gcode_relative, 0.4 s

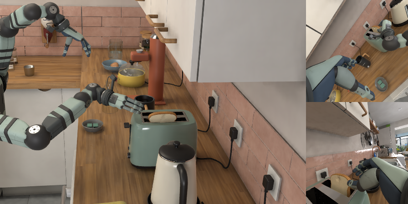R 700 -266 248, 92 -6 -40, 9 -93 35, 24, tips 12 21 105, 17 58 106, 3 58 105, -11 58 102. L 459 -16 383, 0 0 -100, -100 0 0, 81, tips 13 10 103, 18 -89 104, 3 -89 105, -11 -90 102. Camera 525 -1708 869, 14 91 -38, 99 -14 4

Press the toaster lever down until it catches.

T1 G91 G1 X-45.9 Y8.1 Z-37.9 A-9.3 B1.4 C-4.4 S23.7
T2 G91 G1 X0.3 Y0.1 Z-0.1
